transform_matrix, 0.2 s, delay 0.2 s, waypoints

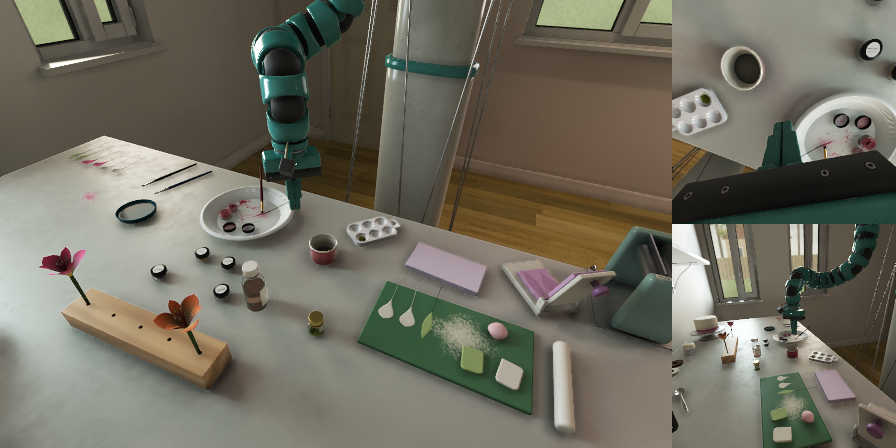R 541 -67 94, 1 1 -100, 71 -70 0, 1. Camera 1037 319 519, -69 -39 -61, -50 87 1
matrix: 0.704 0.711 0.007 0.541 0.711 -0.704 0.005 -0.067 0.009 0.001 -1.000 0.094; gripper: 0.001

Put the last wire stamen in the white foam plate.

matrix: 0.768 0.641 -0.002 0.547 0.641 -0.768 0.001 -0.121 -0.001 -0.002 -1.000 0.093; gripper: 0.000
